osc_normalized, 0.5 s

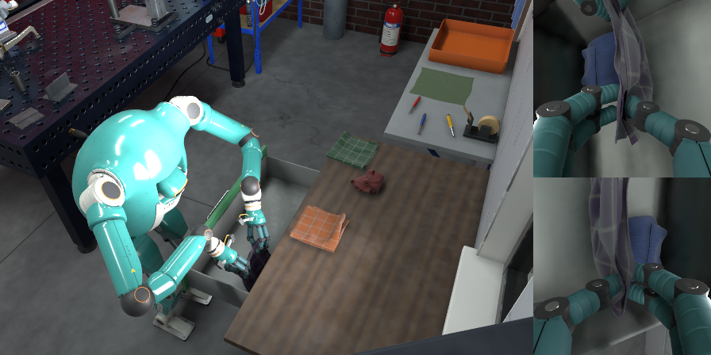R 449 -94 709, 50 16 -85, 86 5 51, 0, tips 0 -7 143, 12 8 145, -12 9 145. L 453 20 710, 37 -56 -74, -82 17 -54, 0, tips 0 9 144, 12 -7 145, -12 -9 146. Base. Camera 958 -872 2078, -32 64 -70, 91 42 -4

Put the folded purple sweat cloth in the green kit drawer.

[-0.162, -0.001, -0.128, 0.000, 0.145, -0.001, 1.00, 0.000, 0.000, 0.000, 0.000, 0.000, 0.000, 0.000, 0.000, 0.000, -0.158, 0.002, -0.124, 0.001, 0.132, 0.001, 1.00, 0.000, 0.000, 0.000, 0.000, 0.000, 0.000, 0.000, 0.000, 0.000, 0.000, 0.000, 0.000]
